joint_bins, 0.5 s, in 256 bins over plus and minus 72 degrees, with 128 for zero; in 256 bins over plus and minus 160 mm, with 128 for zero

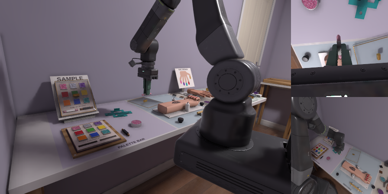R joints 7 33 104 -1 44 -79, 452 -118 128, 0 -1 -100, 95 -30 0, 8. Torso joints 476. Base. Camera 3 514 318, 56 -78 -27, -80 -59 5

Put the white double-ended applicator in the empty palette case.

97 127 136 128 121 159 12 128 128 128 128
